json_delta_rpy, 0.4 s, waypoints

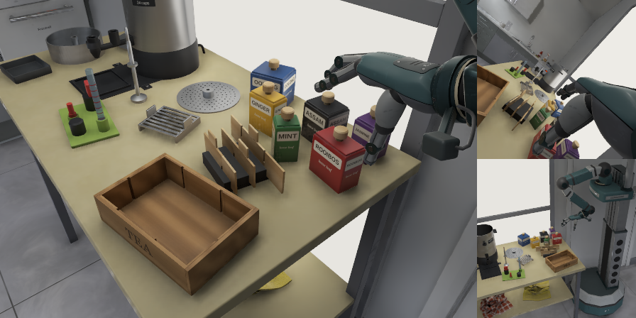R 343 29 198, 47 5 -88, 88 -1 47, 96, tips 15 -12 123, 21 106 124, 4 106 125. Camera 37 368 473, 68 -39 -62, -50 -87 -1

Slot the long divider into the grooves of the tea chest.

{"arm": {"grip": 0.88, "index": {"index_x": -4.0, "index_y": 0.0, "index_z": 0.0}, "middle": {"middle_x": 0.0, "middle_y": -44.4, "middle_z": -15.0}}}
